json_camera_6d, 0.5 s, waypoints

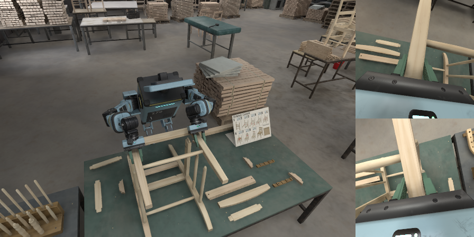R -219 225 1058, 14 97 21, -94 20 -28, 38. L 138 152 1163, 22 97 -6, -94 20 -28, 38. Base. Camera 1917, 1 -79 -61
{"right": {"position": [-0.219, 0.225, 1.058], "rotation": [0.312, 0.156, -0.937, -0.940, 0.196, -0.280], "gripper": 0.038}, "left": {"position": [0.138, 0.152, 1.163], "rotation": [0.260, -0.120, -0.958, -0.940, 0.196, -0.280], "gripper": 0.038}, "base": [0.000, 0.000, 0.000]}

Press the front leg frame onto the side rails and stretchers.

{"right": {"position": [-0.218, 0.222, 1.057], "rotation": [0.300, 0.153, -0.942, -0.942, 0.203, -0.267], "gripper": 0.028}, "left": {"position": [0.138, 0.150, 1.165], "rotation": [0.243, -0.114, -0.963, -0.944, 0.202, -0.262], "gripper": 0.028}, "base": [0.007, -0.017, 0.020]}
